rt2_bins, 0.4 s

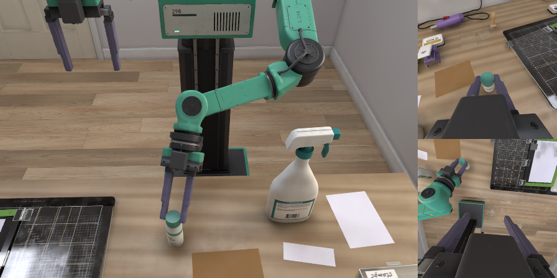R 419 -226 357, 0 0 -100, 0 -100 0, 80. L 585 -82 94, 68 -18 -71, -25 -97 0, 31. Camera 999 -20 703, -73 2 -69, 3 100 0

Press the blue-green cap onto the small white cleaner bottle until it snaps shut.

0 127 128 128 128 128 128 0 128 128 118 128 127 128 197
